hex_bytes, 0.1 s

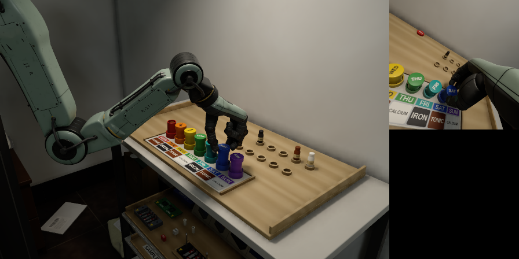R 83 432 822, 0 100 0, 90 0 43, 30, tips 19 30 149, 31 79 150, 8 79 150, -13 52 67. Base. Camera 528, 0 43 91, 100 0 0

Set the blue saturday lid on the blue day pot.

7FF80081A800800800DEF800800800800800800800800800800800800800800800
